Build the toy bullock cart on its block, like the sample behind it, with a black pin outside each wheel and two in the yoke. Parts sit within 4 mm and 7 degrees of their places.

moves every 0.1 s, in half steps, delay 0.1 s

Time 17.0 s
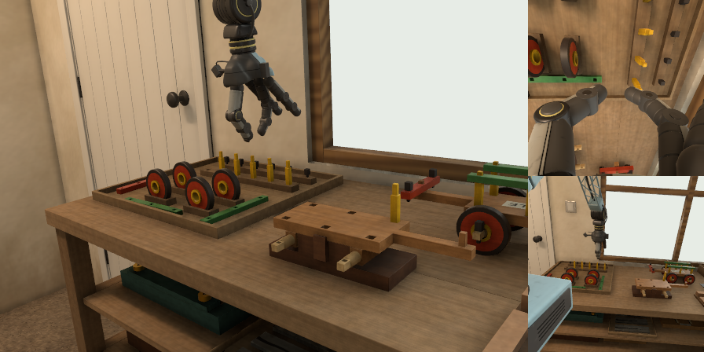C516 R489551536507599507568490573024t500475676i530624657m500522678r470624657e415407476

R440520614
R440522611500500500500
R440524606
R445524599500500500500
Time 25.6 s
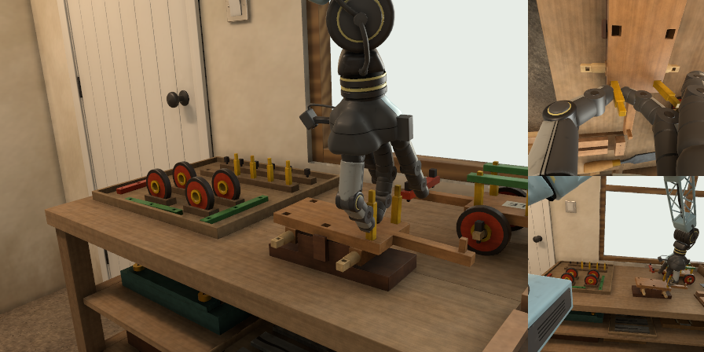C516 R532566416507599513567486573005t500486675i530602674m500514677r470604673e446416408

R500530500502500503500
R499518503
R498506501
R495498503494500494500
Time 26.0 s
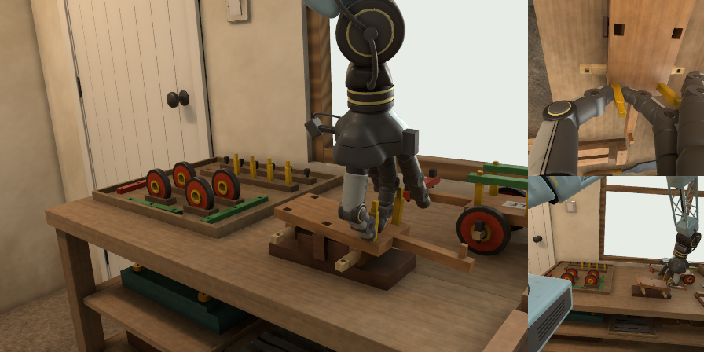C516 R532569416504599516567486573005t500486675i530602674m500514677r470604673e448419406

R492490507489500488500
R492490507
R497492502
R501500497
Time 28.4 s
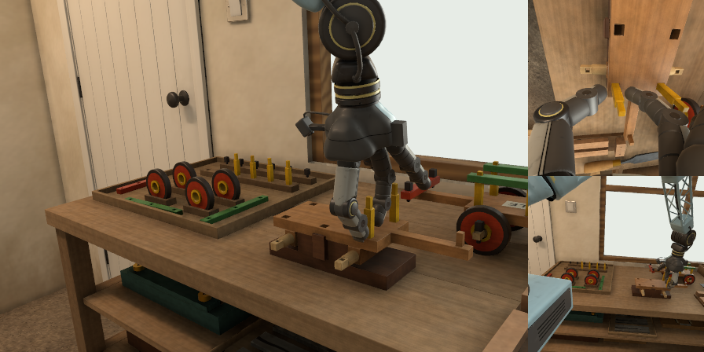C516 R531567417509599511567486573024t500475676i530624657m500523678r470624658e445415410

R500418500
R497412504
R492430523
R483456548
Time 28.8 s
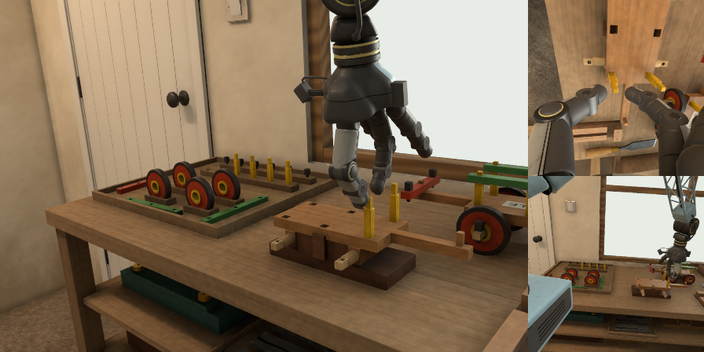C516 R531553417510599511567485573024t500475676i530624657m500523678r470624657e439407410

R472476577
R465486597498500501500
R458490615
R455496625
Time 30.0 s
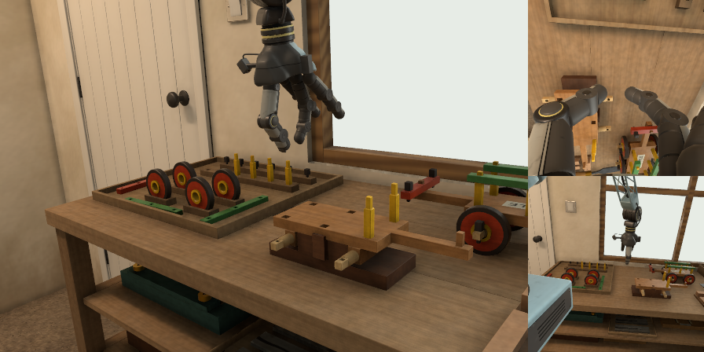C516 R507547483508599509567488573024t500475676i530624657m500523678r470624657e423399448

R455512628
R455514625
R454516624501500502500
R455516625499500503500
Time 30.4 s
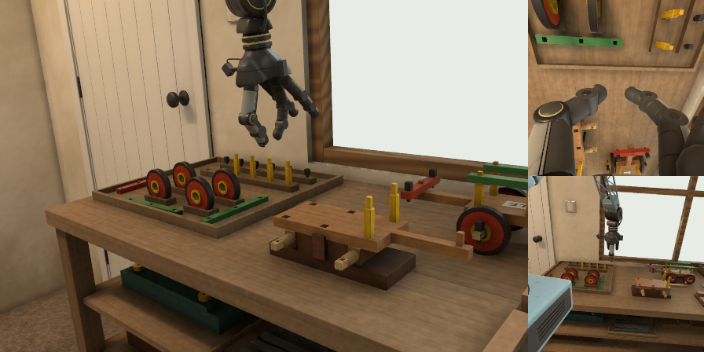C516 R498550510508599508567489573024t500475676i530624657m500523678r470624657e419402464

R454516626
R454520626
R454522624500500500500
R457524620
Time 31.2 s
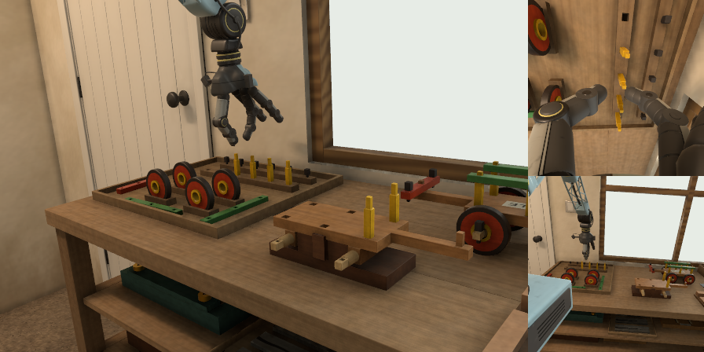C516 R480559560506600506568491573024t500475676i530624657m500523678r470624657e410418493

R487530539
R492528518
R499516503
R500506500
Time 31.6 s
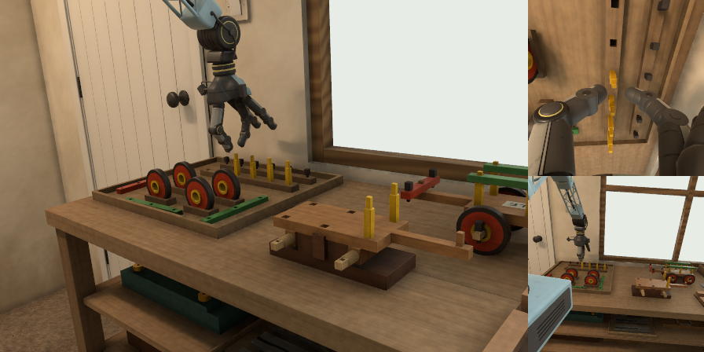C516 R476565570506600507568491573024t500475676i530624657m500523678r470624657e408425500

R500500500
hold
R501502497
R501518497
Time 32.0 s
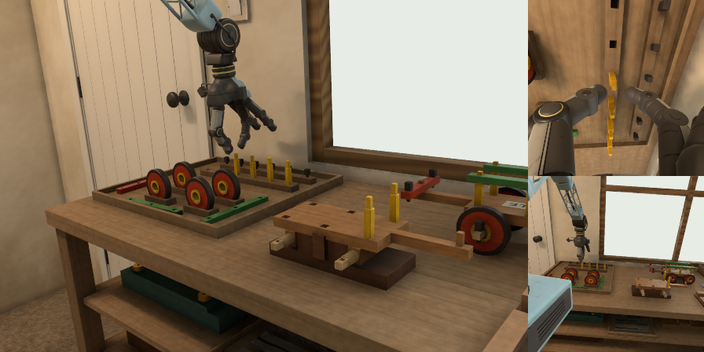C516 R476566570506600507568491573024t500475676i530624657m500523678r470624657e408426500

R501538497
R502556499
R502558499
R499550498
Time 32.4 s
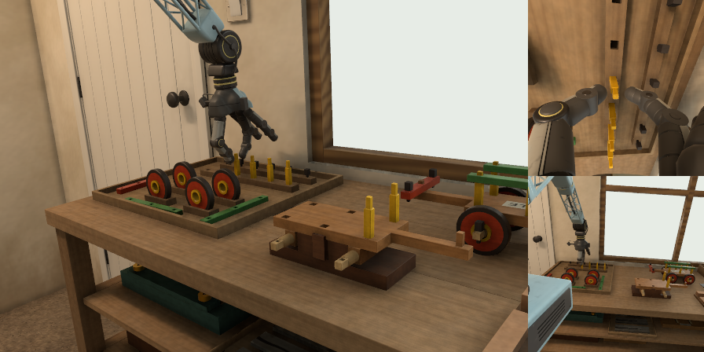C516 R476574569506600507568491573024t500475676i530624657m500523678r470625657e410430501

R500534500
R500518500
hold
hold
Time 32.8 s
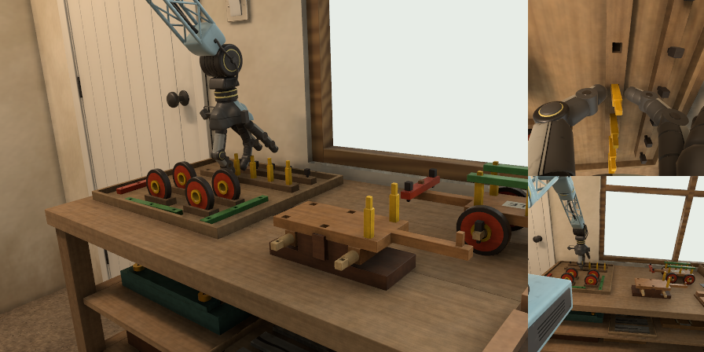C516 R476581569506600507568491573024t500475676i530624657m500523678r470625657e412435503

Rt500501500m500498500
Rt500505500m500495500
Rm500495500
Rt500505500m500494500
Rt500505500m500494500
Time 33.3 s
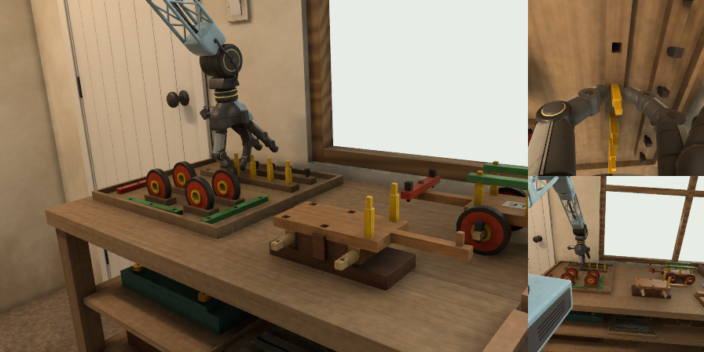C516 R476581569506600507568491573016t500479676i530624657m500518678r470625657e412435503

Rt500505500m500494500
Rt500505500m500494500
Rt500504498i500499500m500492496r500499501
Rt500514494i500496504m500476488r500494505
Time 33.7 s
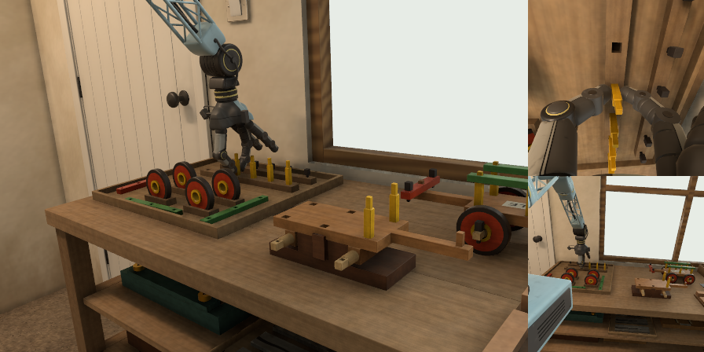C516 R476581569506600507568490573009t500483676i530624657m500514679r470624657e412435503

Rt500523488i500493506m500463478r500493506
Rt500526486i500492506m500461476r500492506
Rt500527486i500492506m500461476r500492506
Rt500526487i500492506r500492506
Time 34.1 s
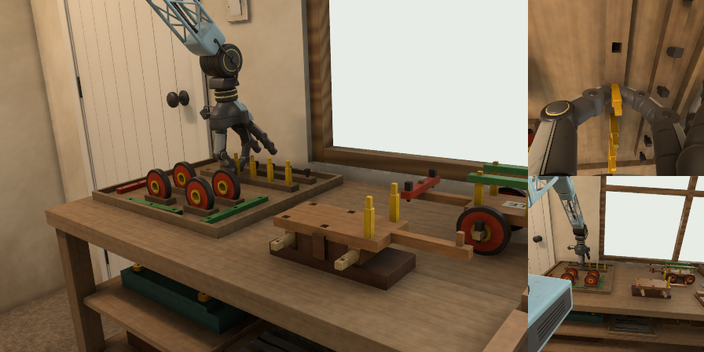C516 R476581569506600507568491573005t500484675i530616664m500512677r470617663e412435503

Ri500492505r500492505
Ri500492505r500492505
R500496500i500492505r500492505
R500482500i500492505r500492505
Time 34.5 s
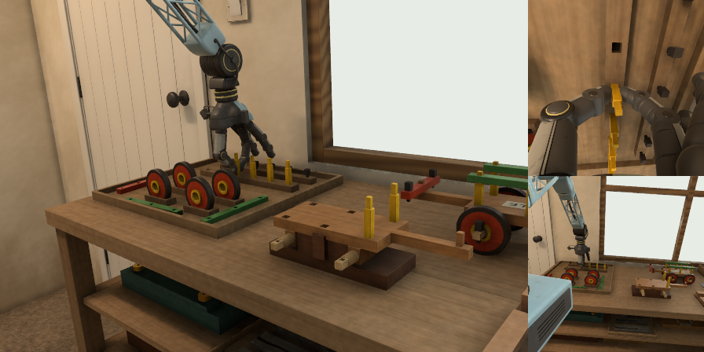C516 R476581569506600507568491573005t500484675i530607670m500512678r470607670e412435503

R499466498i500492505r500492505
R499452498
R501444497
R506436485
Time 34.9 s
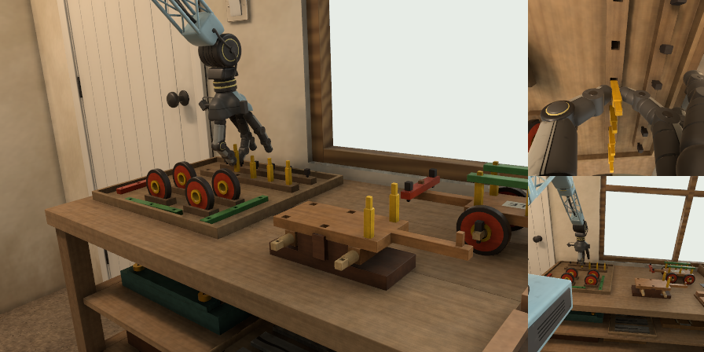C516 R476573569506600507568490573005t500484675i530599675m500512678r470599675e411431502

R513430465
R525430434
R534438405
R541450388
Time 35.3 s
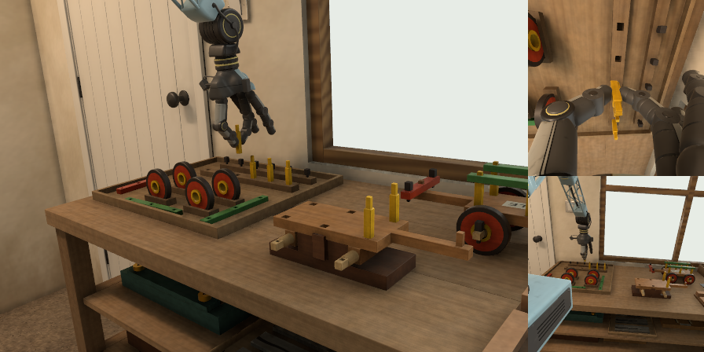C516 R480559559507600507567490573005t500484675i530598676m500512678r470598676e409420495

R543460380
R544470377
R545476375
R546480374498498501500
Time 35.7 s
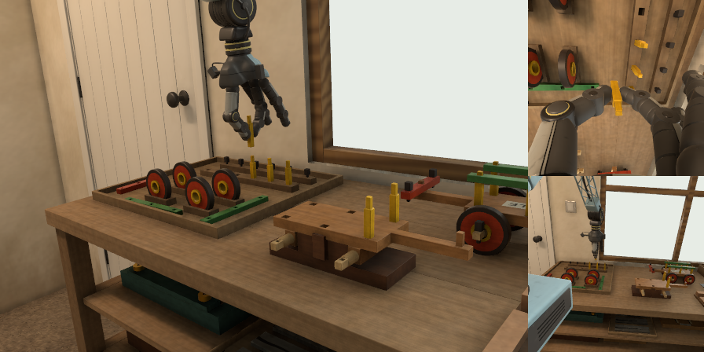C516 R489551535507599508567490573005t500484675i530598676m500512678r470598676e413408479

R545484375e521472436
R545488375e521476438
R545492375500500500500e524482436
R546496374
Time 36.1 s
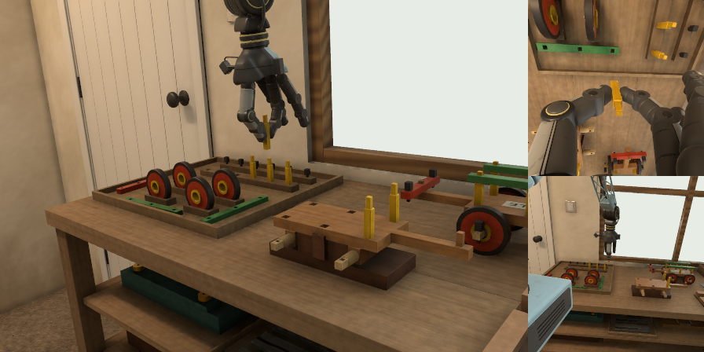C516 R498548508506600507567490574005t500484675i530598676m500512678r470598676e418402465

R545498372
R545502375
R544506377
R541512384
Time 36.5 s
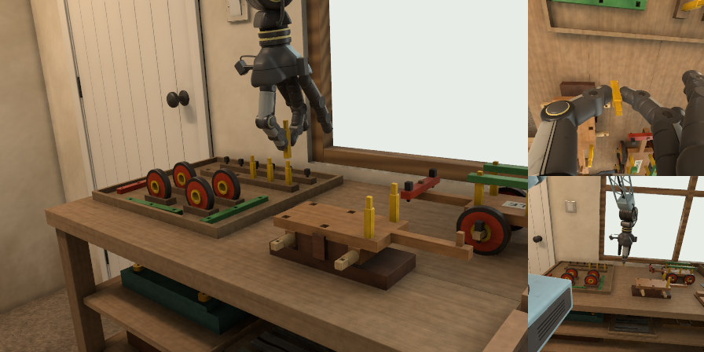C516 R507548482507599508567490574005t500484675i530598676m500512678r470598676e424400450

R537516397
R530524417
R522528437
R514532463
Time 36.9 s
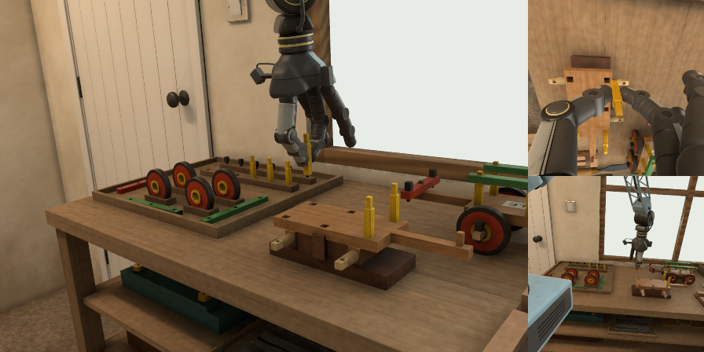C516 R515552462506600508567490574005t500484675i530598676m500512678r470598676e430401439

R505528484499500498500
R501518497
R500508500
R500500500
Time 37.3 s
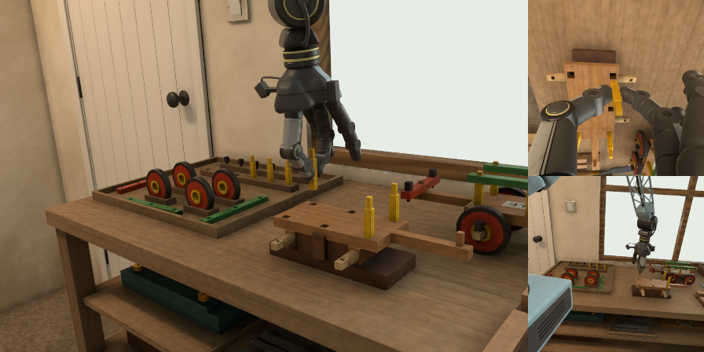C516 R516557458507599507567490574005t500484675i530598676m500512678r470598676e434405437

hold
hold
hold
R498514501499498498500
R496526505497498499500
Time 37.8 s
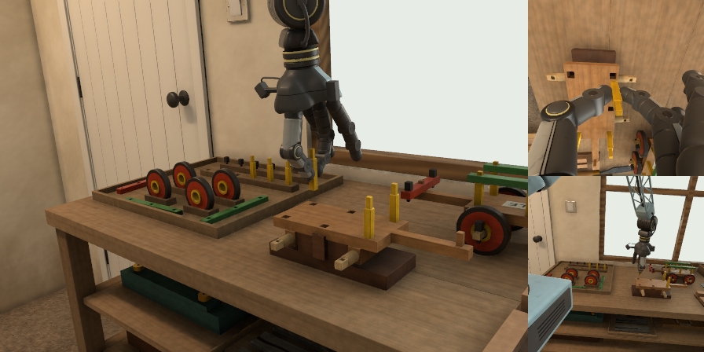C516 R516557458507599507567490574005t500484675i530598676m500512678r470598676e434405437

R496532505497498499500
R497528504497498499500
R498526501496498497500
R499522503
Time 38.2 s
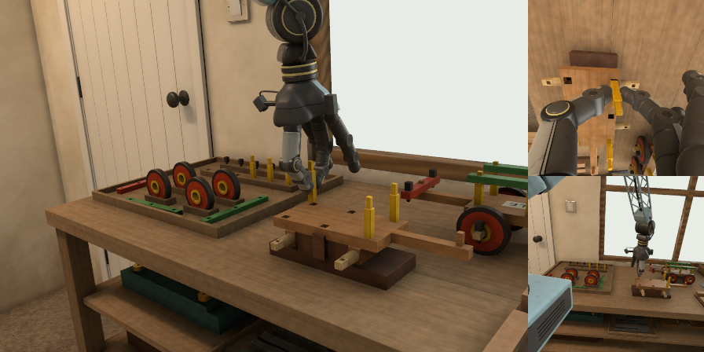C516 R515564459507600505565491575005t500484675i530598676m500512678r470598676e436407439

R496520505496500493500
R495522503493500492500
R497524502
R499526503
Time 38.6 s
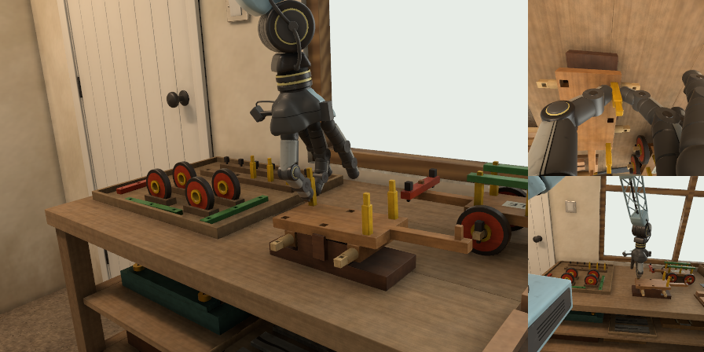C516 R515567460512599502565491576005t500484675i530598676m500512677r470598676e436409443

R499520498
R499512498
R503502496506500506500
R508494493511500512500
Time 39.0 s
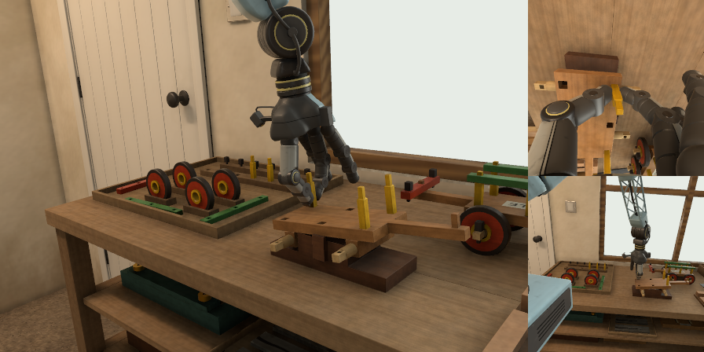C516 R515569459512599502565491576005t500484675i530598676m500512677r470598676e436410444

R508492493
R503494498505500504500
hold
hold
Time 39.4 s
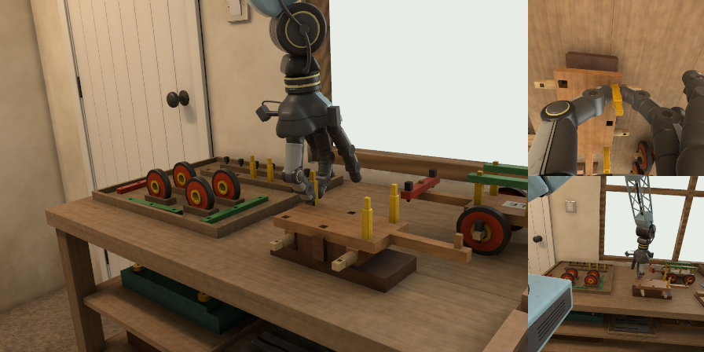C516 R516568459507600507565491575005t500484675i530598676m500512677r470598676e439411438

R498500501
hold
Rt500519491m500469483
Rt500507498m500489496
Rt500499500m500500501
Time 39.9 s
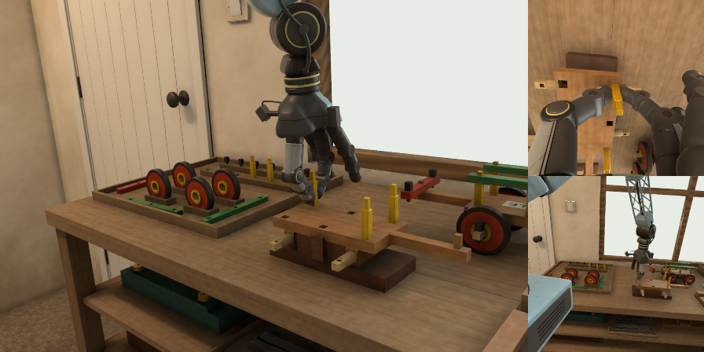C516 R516568458506600507565491575006t500483675i530598676m500513678r470598676e439411438

Rm500501500
Rt500500499
Rt500500499m500500499
Rt500498499m500502499
Rt500493500i500509495m500508499r500509495
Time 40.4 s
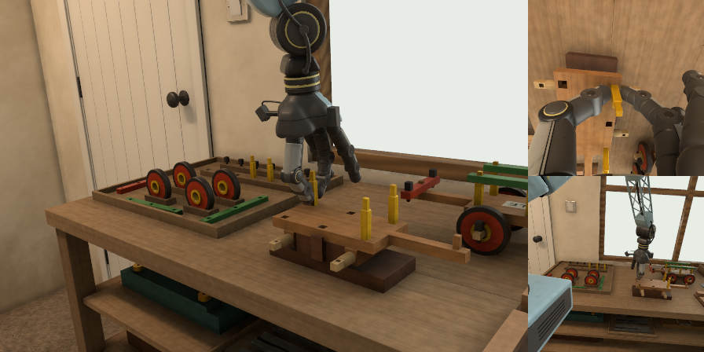C516 R516568459506600507565491575010t500481675i530598676m500515678r470598676e439411438

Rt500491501i500515491m500509500r500515491
Rt500494501i500519487m500506501r500519487
Rt500498501i500516488r500517488
Rt500501500i500512491r500512490
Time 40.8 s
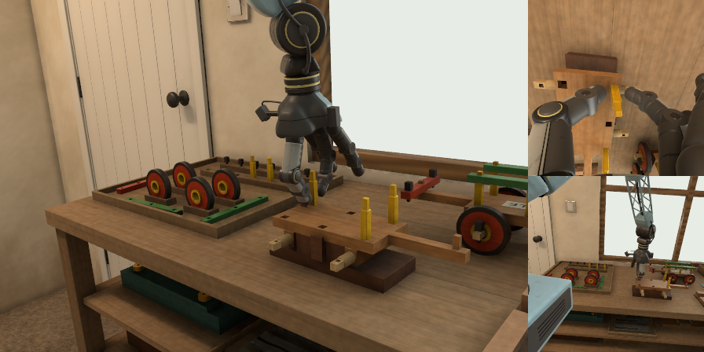C516 R516568459506600507565491575025t500474675i530614665m500523678r470614666e439411438

Rt500501500i500507494r500507494
Ri500504497r500504497
Ri500502498
R500496500r500501499
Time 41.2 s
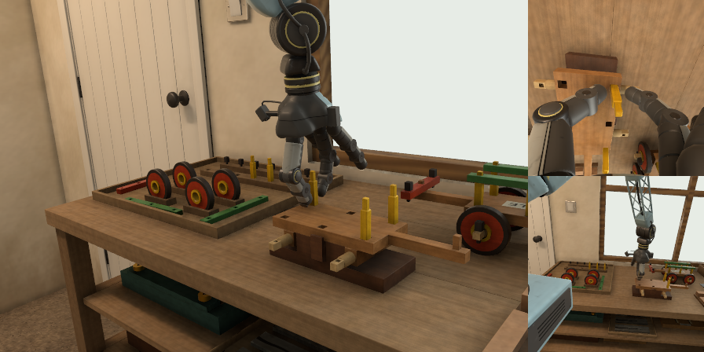C516 R516568459506600507565491575025t500475676i530624658m500523678r470624657e439411438

R500472500
R500442500
R500418500
R499412503
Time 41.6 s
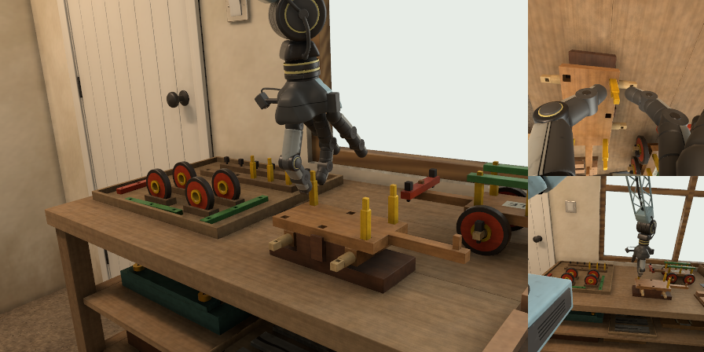C516 R516560459507600507565490575025t500475676i530624657m500523678r470624657e436407437

R495430519
R488456541
R481480572
R474490597
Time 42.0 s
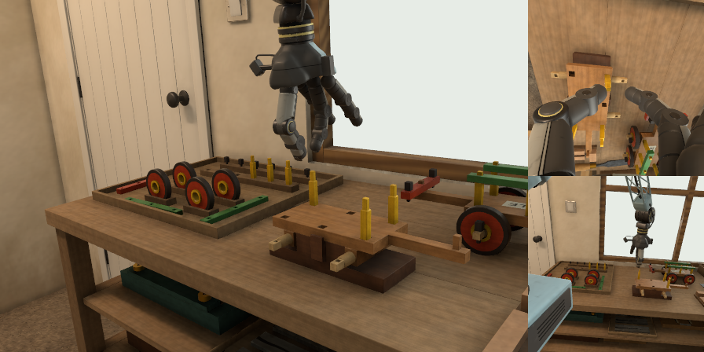C516 R514547464506600507565490575025t500475676i530624657m500523678r470625657e428400438

R467498614e477504570
R464506625500502500500e478510576
R463512631
R463516628
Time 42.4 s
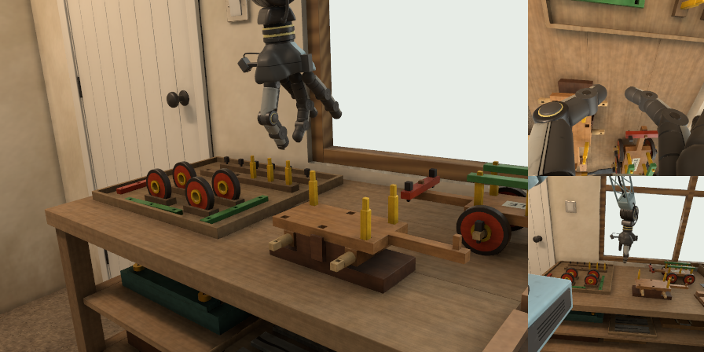C516 R507547489506600507566491575025t500475676i530624657m500523678r470625657e424400451

R463518626
R463520628500502500500
R463524626
R464526625
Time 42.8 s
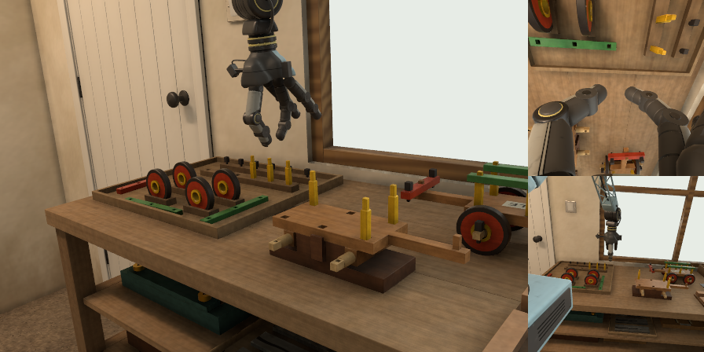C516 R500551515506600506567491574025t500475676i530624657m500523678r470625657e421405466

R464528625
R465528622502502499500
R467530614
R471530601
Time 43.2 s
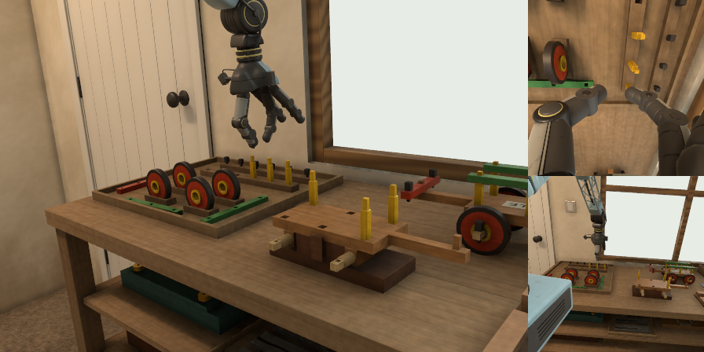C516 R492557541506600506567491573025t500475676i530624657m500523678r470625657e417414481

R478530583
R481528565
R488528541
R493526520
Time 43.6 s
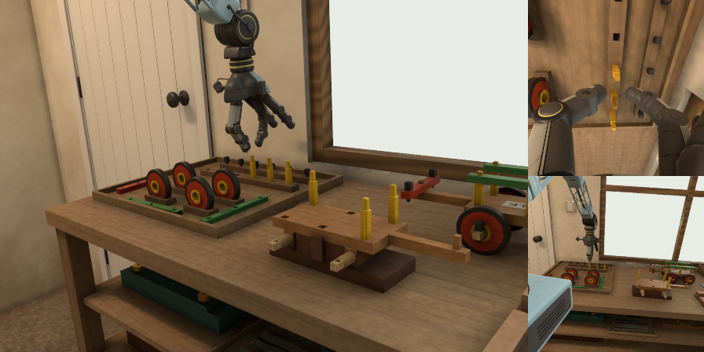C516 R488563558506600506567491573025t500475676i530624657m500523678r470625657e415423492

R498518505
R498506501
hold
hold
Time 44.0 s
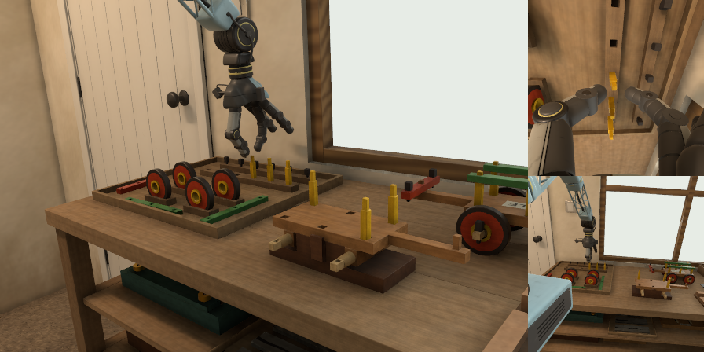C516 R487566559506600507567491573025t500475676i530624657m500523678r470625657e416426494

R502518499
R502538499
R502556499
R502556499
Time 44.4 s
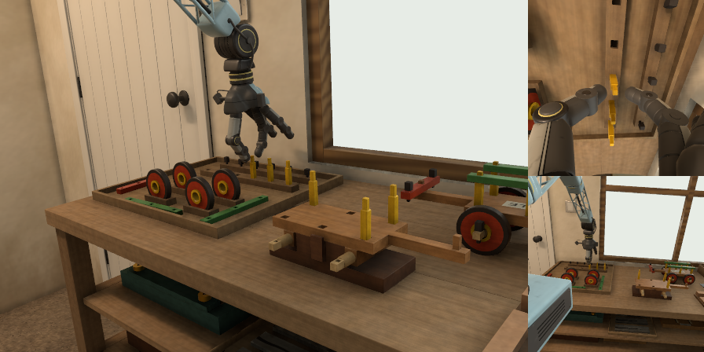C516 R487571559506600507567491573025t500475676i530624657m500523678r470625657e417428495

R501548497
R500534500
R500518500
hold
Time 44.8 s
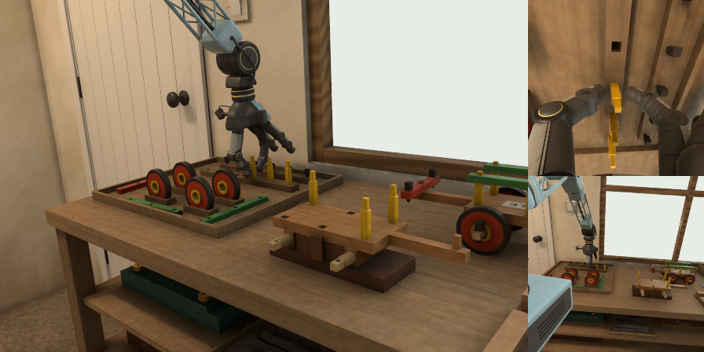C516 R487581559506600507567491573025t500475676i530624657m500523678r470625657e419434497

hold
Rt500501500m500498500
Rt500504500m500494500
hold
Rt500504501m500494500
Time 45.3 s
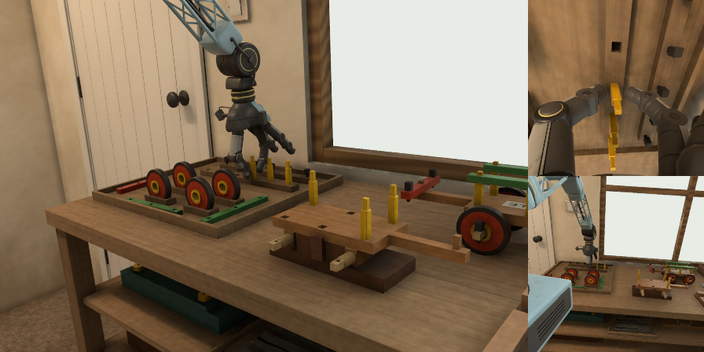C516 R488581559506600507567491573022t500476676i530624657m500521678r470625657e419434497

Rt500504500m500494499
Rt500505500m500494500
Rt500505500m500495500
Rt500501500m500499500
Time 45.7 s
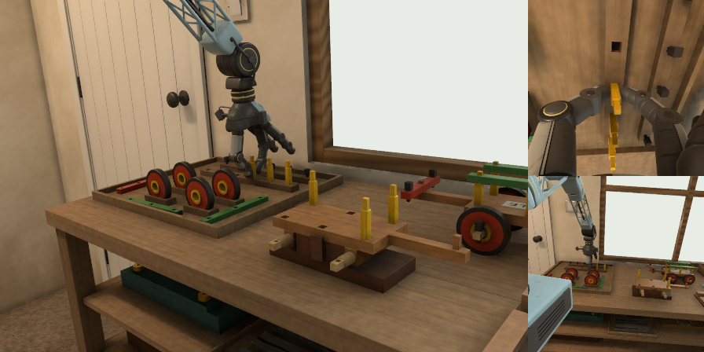C516 R488581559506600507567491573010t500480676i530624657m500514678r470625657e419434497

Rt500510496i500497503m500484492r500497503
Rt500519491i500493506m500469483r500493506
Rt500527486i500493506m500460475r500493506
Ri500492506m500462476r500492506
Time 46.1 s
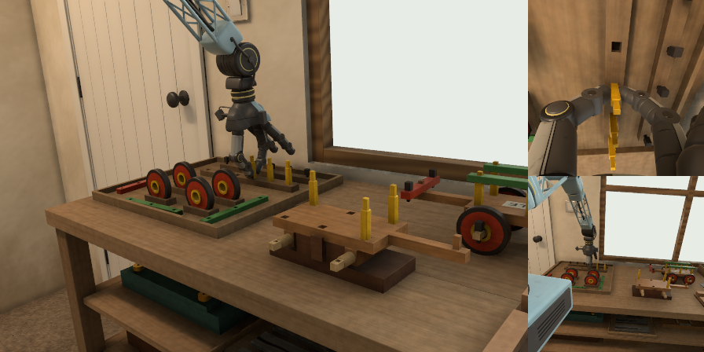C516 R488581559506600507567491573006t500483676i530622660m500512677r470622659e419434497

Ri500492506m500461476r500492506
Ri500492506r500492506
Ri500492505r500492505
R500496500i500492505r500492505
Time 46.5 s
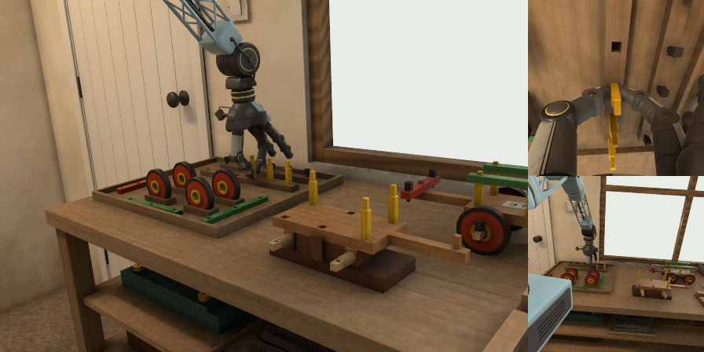C516 R488581559506600507567491573005t500483675i530612667m500512677r470612667e419434497

R500482500i500492505r500492505
R500466500i500492505r500492505
R500450500
R500446496
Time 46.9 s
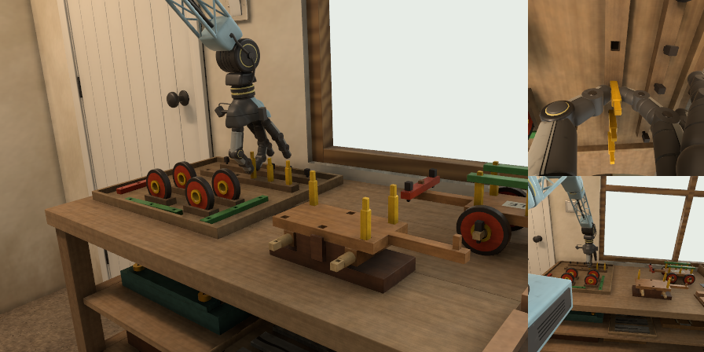C516 R488577559507600507567490573005t500483675i530602673m500512677r470603673e419432496

R503446480
R505452456
R511454425
R514460401e502442446
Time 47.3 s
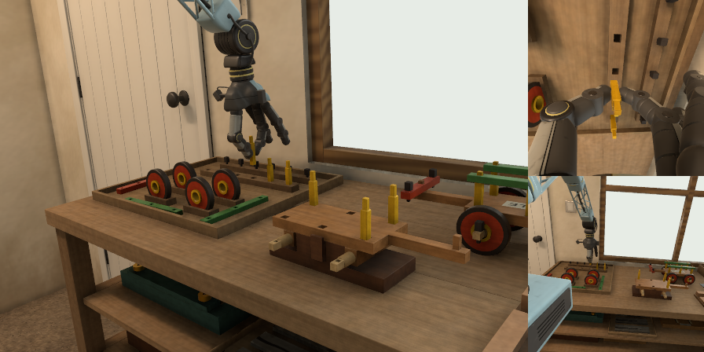C516 R488566555507600507567490573005t500483675i530599675m500512677r470599675e417424492

R516464384e504442438
R516468377498502501500
R518472371
R518474371
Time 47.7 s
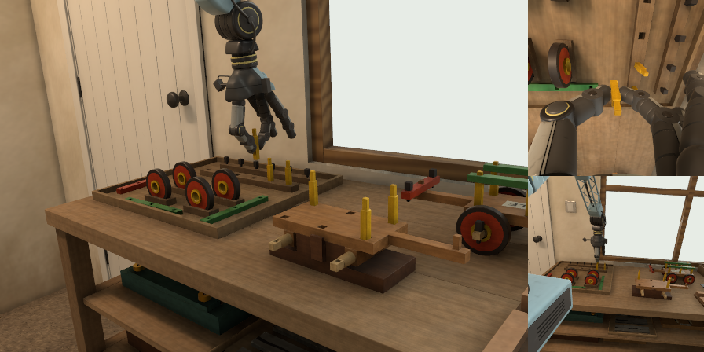C516 R491559532507600507568490573005t500483675i530599675m500512677r470599675e417411479

R518478371
R517480374
R516482372
R518484371
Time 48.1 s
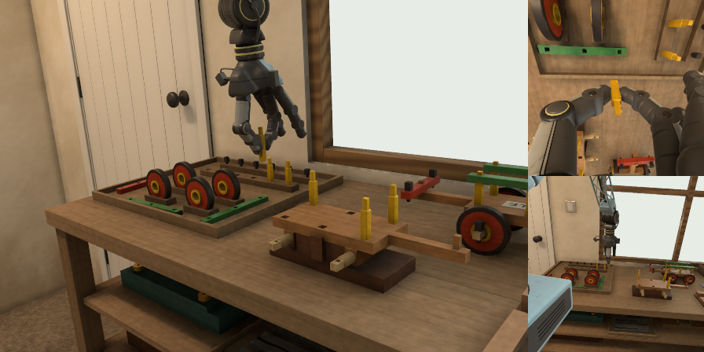C516 R495554505507600507568490573005t500483675i530599675m500512677r470599675e419402463

R518486368500502500500
R518488371
R516494372498502501500
R517496374
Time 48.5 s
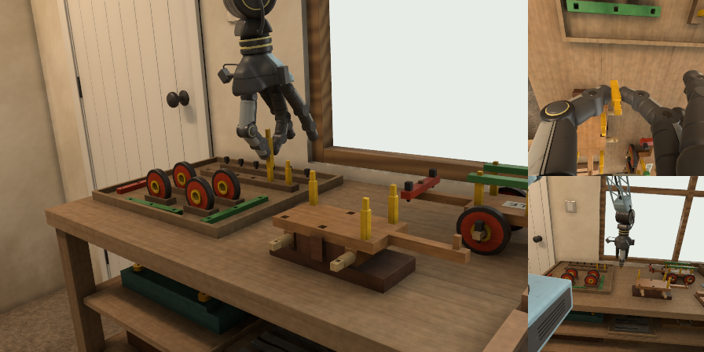C516 R498551478507599507568490572005t500483675i530599675m500512677r470599675e421396447

R516502381
R514506394
R511514414
R509522433
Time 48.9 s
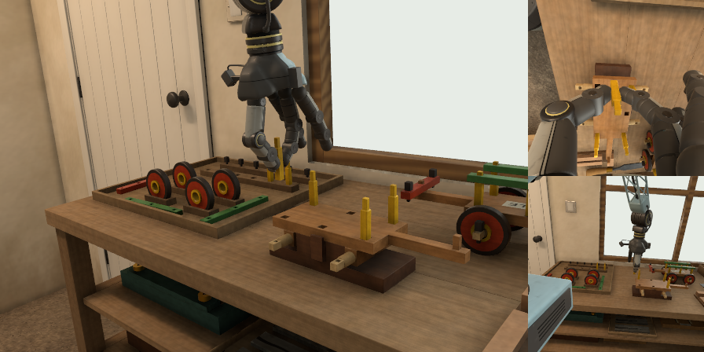C516 R501551454507600507569491572005t500483675i530599675m500512677r470599675e424394433

R504528461
R503528485
R500518500
R500506500
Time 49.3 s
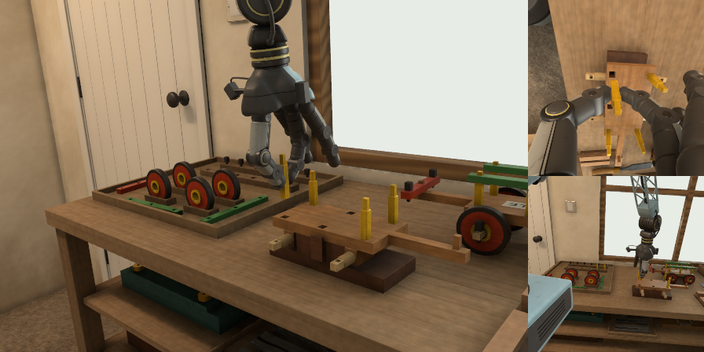C516 R503557444507600506569491572005t500483675i530599675m500512677r470599675e428397428

hold
hold
R497514504
R494526506497502499500
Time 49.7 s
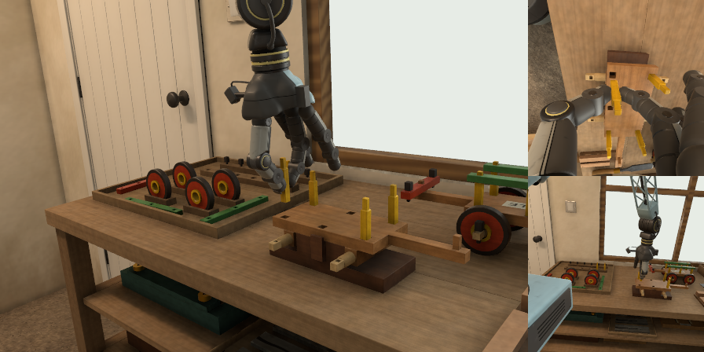C516 R503557444507600506569491572005t500483675i530599675m500512677r470599675e428397429

R494532506
R497530504497500499500
R497526499496500497500
R498522501
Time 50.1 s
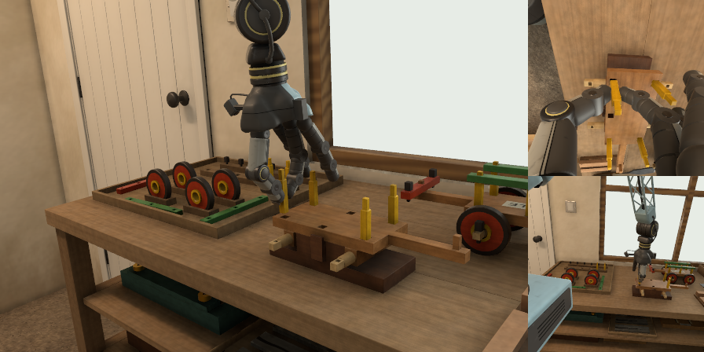C516 R502563445507600505569492572005t500483675i530599675m500512677r470599675e431400431

R496520505495500496500
R495522503493500492500
R497524502494500494500
R498524501
